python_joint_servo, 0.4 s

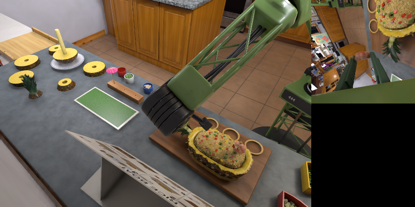R joints 0 46 77 -26 104 -116, 835 -99 196, -68 -43 -60, 51 31 -80, 37. Torso joints 580. Base. Camera 1168 259 650, -35 -64 -69, -88 48 -1
arm.servo_j([-0.004, 0.805, 1.348, -0.450, 1.814, -2.033])
arm.gripper.move(0.037)
torso.move(0.580)
base.move(0.000, 0.000, 0.000)

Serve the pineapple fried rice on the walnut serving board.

arm.servo_j([-0.081, 0.767, 1.437, -0.549, 1.727, -2.451])
arm.gripper.move(0.035)
